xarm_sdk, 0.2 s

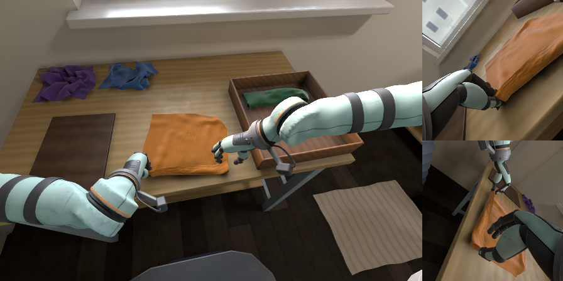R 409 -123 48, 1 3 -100, 34 94 3, 29, tips 13 19 104, 18 60 105, 3 61 105. L 425 94 19, 18 -2 -98, -98 9 -18, 0, tips 13 -35 105, 20 -42 106, 4 -38 105. Base. Camera 200 -16 491, 53 -14 -84, -18 -98 5
right.set_servo_cartesian([408.8, -122.5, 48.4, 178.4, -0.1, 160.0])
right.set_gripper_position(307)
right.move_thumb(12.5, 18.7, 104.1)
right.move_index(17.9, 60.3, 105.2)
right.move_middle(3.3, 60.5, 105.1)
left.set_servo_cartesian([425.1, 93.9, 18.6, -169.7, -0.1, -95.4])
left.set_gripper_position(0)
left.move_thumb(13.0, -35.4, 105.2)
left.move_index(19.7, -42.0, 105.5)
left.move_middle(4.3, -38.0, 104.8)
base.move(0.0, 0.0, 0.0)

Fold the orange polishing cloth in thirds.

right.set_servo_cartesian([409.9, -123.1, 49.0, 178.9, -0.1, 167.0])
right.set_gripper_position(311)
right.move_thumb(12.6, 18.4, 104.2)
right.move_index(17.9, 60.4, 105.1)
right.move_middle(3.3, 60.6, 105.0)
left.set_gripper_position(4)
left.move_thumb(14.1, -50.7, 99.3)
left.move_index(17.0, -32.3, 101.7)
left.move_middle(4.3, -34.0, 102.5)
